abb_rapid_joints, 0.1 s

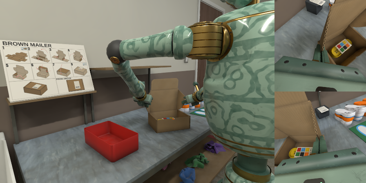R joints 25 23 -59 114 -2 -89 90, 490 -92 158, 90 -2 -44, 0 -100 4, 2. L joints 96 41 -130 93 10 -4 75, 566 155 152, 51 -57 -64, -80 -59 -11, 3. Torso joints 385. Base. Camera -324 652 422, 89 -43 -17, -44 -90 -2
T_ROB_R: MoveAbsJ [24.8,23.0,-58.7,113.8,-1.9,-88.8,90.4], vmax, fine, tool0;
T_ROB_R: g_MoveTo 1.8;
T_ROB_L: MoveAbsJ [95.9,41.3,-130.2,93.5,9.6,-4.3,75.2], vmax, fine, tool0;
T_ROB_L: g_MoveTo 2.5;
Set_torso [385.2];
Set_base [0.0,0.0,0.0];

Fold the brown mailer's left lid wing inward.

T_ROB_R: MoveAbsJ [25.4,23.2,-57.3,114.7,2.7,-89.1,88.5], vmax, fine, tool0;
T_ROB_R: g_MoveTo 0.0;
T_ROB_L: MoveAbsJ [88.3,43.4,-120.3,107.8,21.1,-39.4,91.5], vmax, fine, tool0;
T_ROB_L: g_MoveTo 0.0;
Set_base [-0.1,-0.1,0.0];
